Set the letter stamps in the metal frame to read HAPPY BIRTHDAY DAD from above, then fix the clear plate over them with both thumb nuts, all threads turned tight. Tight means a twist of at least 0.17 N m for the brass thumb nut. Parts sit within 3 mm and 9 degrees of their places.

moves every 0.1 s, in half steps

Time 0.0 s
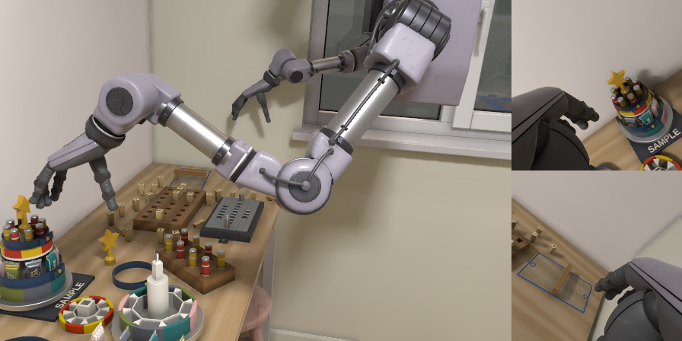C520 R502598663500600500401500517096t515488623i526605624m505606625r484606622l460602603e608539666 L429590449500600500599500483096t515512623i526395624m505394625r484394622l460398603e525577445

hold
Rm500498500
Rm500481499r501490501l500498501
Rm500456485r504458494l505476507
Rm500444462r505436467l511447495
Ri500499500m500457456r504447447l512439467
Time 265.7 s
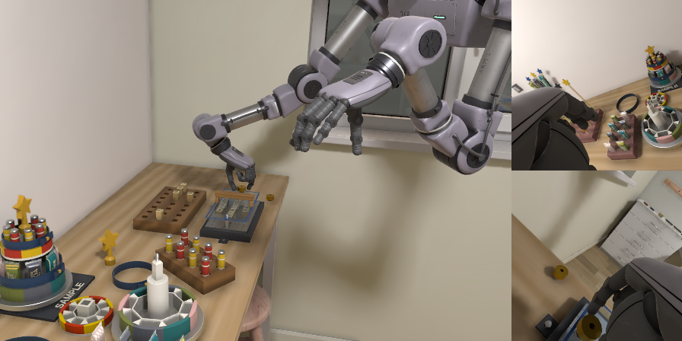C520 R497638600505600502600495503018t515524624i522569626m505543574r489540566l473538560e540556594 L535558447484599494592517534096t515512623i526395624m505394625r484394622l460398603e612569492

R500500500500504500500t500503500i499495499
R500500500500510500500t500505500i499494499
R500500500500518500500i499494500
R500498500500526500500t501504500i500499500
R498500502500542500500t501504499i500496499
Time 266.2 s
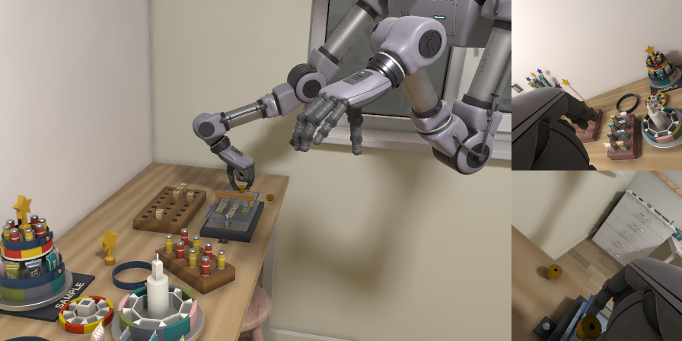C520 R497638600505600501599495490012t514527624i522564626m505543574r489540566l473538560e540556596 L535558447484599494592517534096t515512623i526395624m505394625r484394622l460398603e612569492

R498500502500562500500t502512497i499489496m500500497r500500497l500500498
R498500502500582500500t502519494i498481493
R498500504500600502500t502519494i498480492m500500497r500500497l500500497
R498500504498612502500t503521493i498480492m500500497r500500497
R498500504498612502500m500500497r500500497l500500498
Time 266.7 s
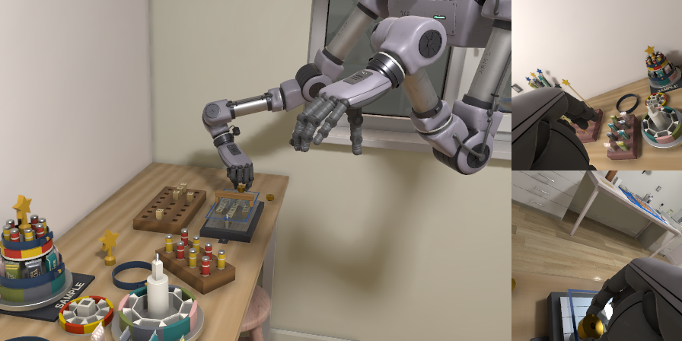C520 R496638601504600498561496421009t512530624i522563625m505543570r489540562l473538557e549558615 L536558447484599494592517534096t515512623i526395624m505394625r484394622l460398603e612569492

R498498504498610502500t506519494m500500497l500500498
R500498504498612502500m500500497r500500497l500500498
R500500504498614502500
R502500504498614502500m500500497r500501497l500501498
R502500504498608502500
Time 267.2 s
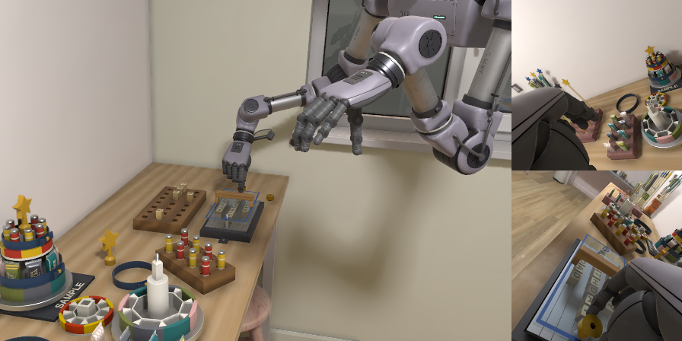C520 R496638601501600496462497407009t513530624i522563625m505543566r488540558l473538554e576559635 L536558447484599494592517534096t515512623i526395624m505394625r484394622l460398603e612569492

R502500502500602502500
R504500502500598504500m500501498r500501499l500501498
R504500502502592504500
R502498502502590502500
R504498500502592502500
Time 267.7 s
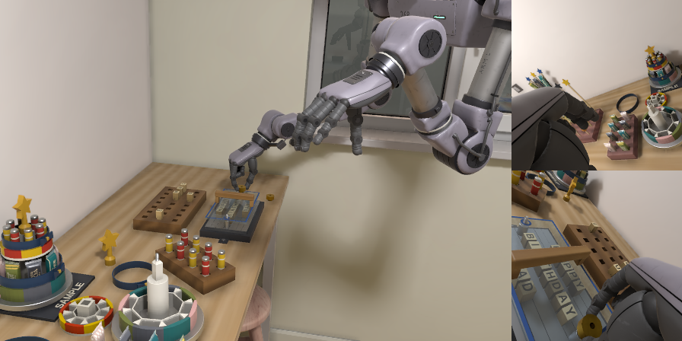C520 R497638602497600497404496472009t514530624i522563625m505544563r488542556l472539551e596564624 L536558447484599494592517534096t515512623i526395624m505394625r484394622l460398603e612569492

R504498500502588502500
R502500500502592502500
R502500500502600502500
R502498498502608500500
R502500498502612500500
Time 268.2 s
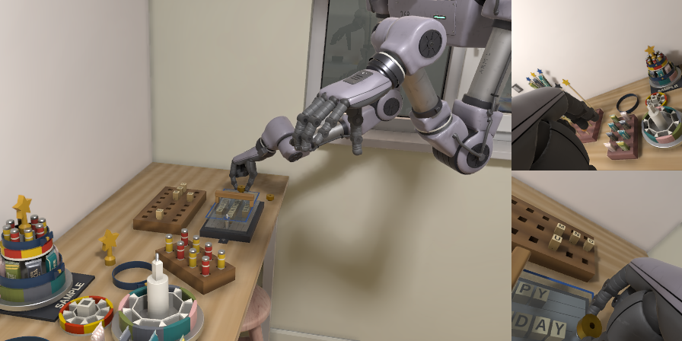C520 R497638602496600500419496559010t514530624i522563625m505544563r488542556l472539551e597569603 L536558447484599494592517534096t515512623i526395624m505394625r484394622l460398603e612569492

R502500498502612500500
R502498498502612500500
R500498498502612498500
R500500498502610498500
R500500498500610498500
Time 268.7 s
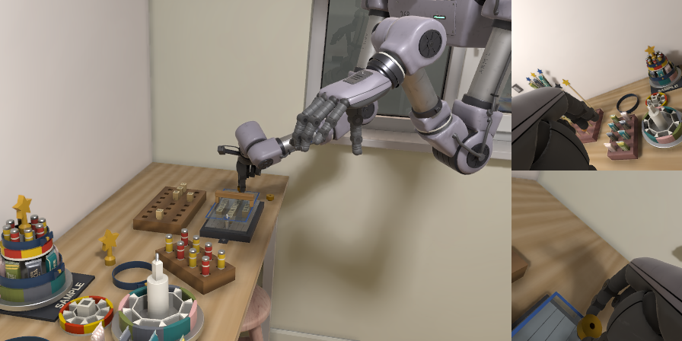C520 R498639601498600505511496599010t514529624i522563625m505544563r488542556l472539551e573568587 L535558447484599494592517534096t515512623i526395624m505394625r484394622l460398603e612569492

R498498498500612498500
R498498500500606496500
R498498500498594498500
R498498500498572498500
R500498500498544498500
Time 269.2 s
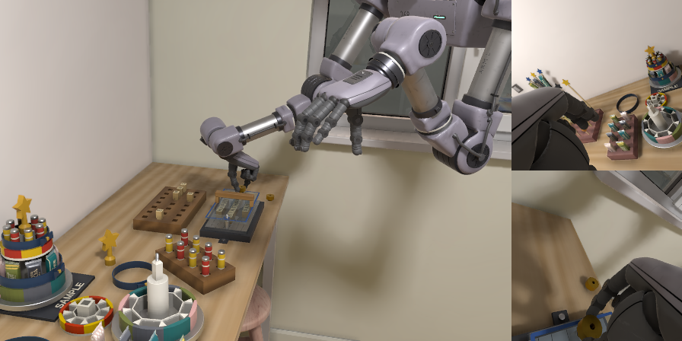C520 R497638600503600504585495553010t514529624i522562625m505544563r488542556l472539551e548560587 L535558447484599494592517534096t515512623i526395624m505394625r484394622l460398603e612569492

R500498500498520500500
hold
hold
R500500500500494498500t505518495i499483493r500501499l500501499
R500500500500488500500t502507499i499493498l500501500
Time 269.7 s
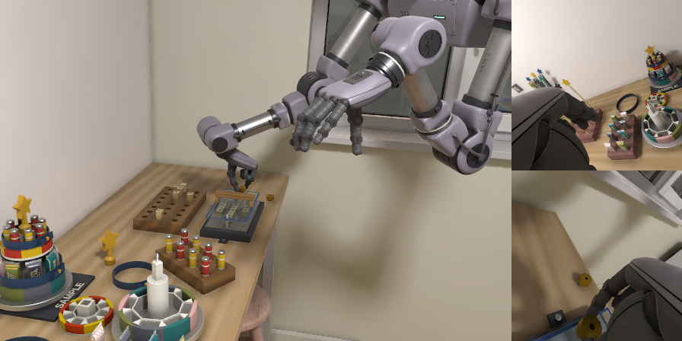C520 R497638600504600504588495547010t514529624i522562625m505544563r488542556l472540551e547559588 L535558447484599494592517534096t515512623i526395624m505394625r484394622l460398603e612569492

R500498500500480500500t500499500i500501500r500499500l500499500
R500498502500468500500r500499501l500499501
R500500502500448500500i500501500
R502502500500428500500t500499500
R504502500500410500500t500498500i500501500
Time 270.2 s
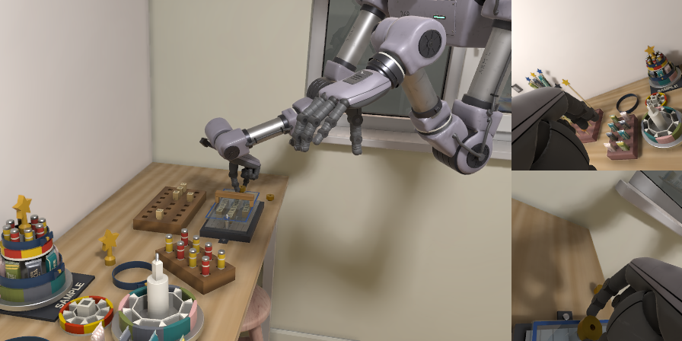C520 R497638601502600504563495578014t514527624i522565626m505544563r488542557l472539552e556564586 L535558447484599494592517534096t515512623i526395624m505394625r484394622l460398603e612569492

R504502502500396502500t499497500i500503500
R504500502500390502500t499497499
R502500502502388500500t500498500m500500502r500500501l500500501
R500500504502388502500t501500500m500499506r500499505l500499504
R500502504500386502500m500498507r500499505l500499505
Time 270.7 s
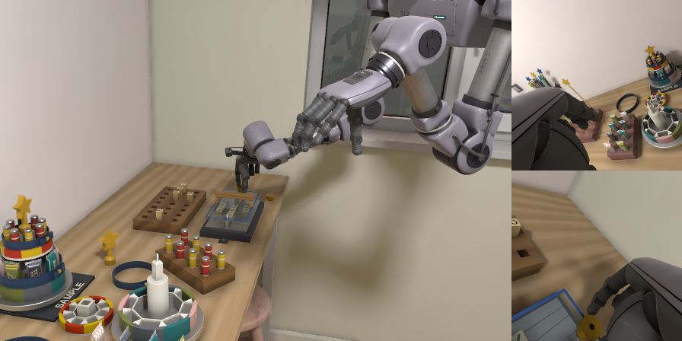C520 R497638601498600504468495595018t514523624i522568626m505544565r488541558l473539553e584570591 L535558447484599494592517534096t515512623i526395624m505394625r484394622l460398603e612569492

R500500504498386502500t501501500i500501500m500499507r500499506l500499505
R498500502498390502500m500500505r500499505l500499504
R498500502498390502500m500501504
R498500502498392502500
R496498502498398502500r500500501l500500501
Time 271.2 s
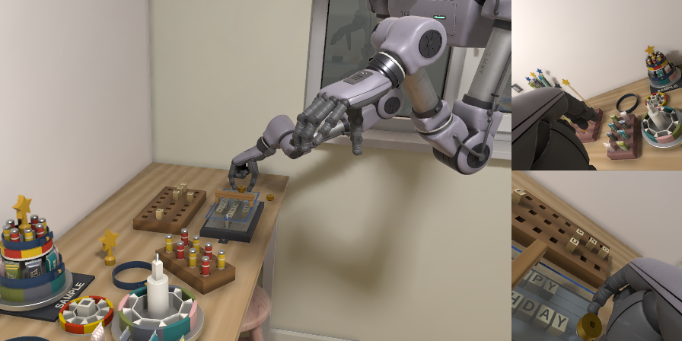C520 R497639602496600500402496521018t514524624i522569626m505543574r489540565l473537559e599567611 L536558447484599494592517534096t515512623i526395624m505394625r484394622l460398603e612569492

R496498500498406502500
R496500500498412500500
R498500500498412498500
R496498500498412498500
R496498498496406498500
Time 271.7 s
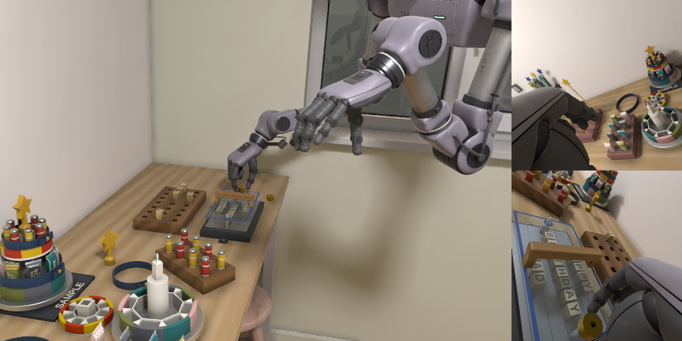C520 R497639602497600498420496440018t514524624i522569626m505544574r489540566l473537560e590562631 L536558447484599494592517534096t515512623i526395624m505394625r484394622l460398603e612569492

R496498498496402498500
R496496498496396498500
R496496496496392498500
R496496496498388498500
R498496496498388498500
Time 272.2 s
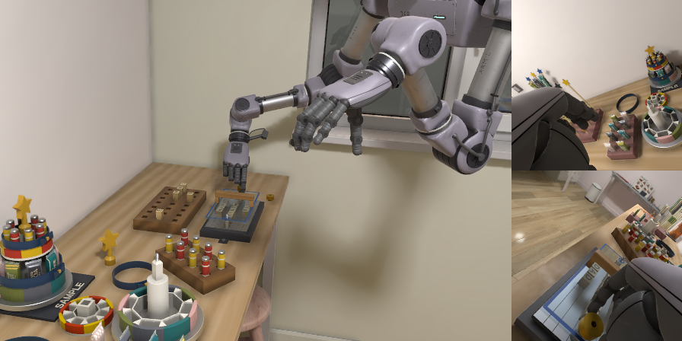C520 R496639601501600496507496400018t514524624i522569626m505544574r489540566l473537560e564559630 L536558447484599494592517534096t515512623i526395624m505394625r484394622l460398603e612569492

R500498494498390496500
R500498494500388496500
R500496494502390498500
R502496496502390498500
R504498496502400496500
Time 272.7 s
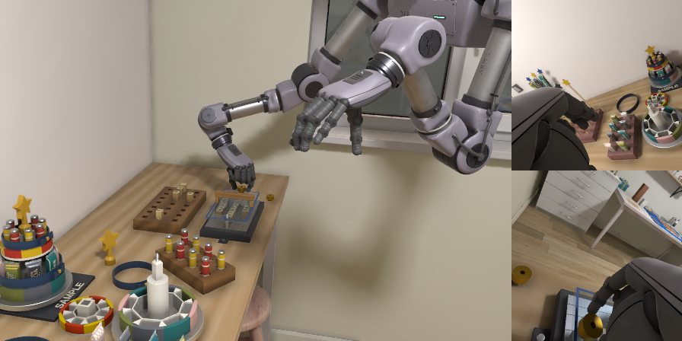C520 R496639601503600499589496455018t515524624i522569626m505544574r489540566l473537560e542556604 L535558447484599494592517534096t515512623i526395624m505394625r484394622l460398603e612569492

R502498496502410496500
R502498498502438498500
R502498500502468500500
R502498500502486500500
R500500498
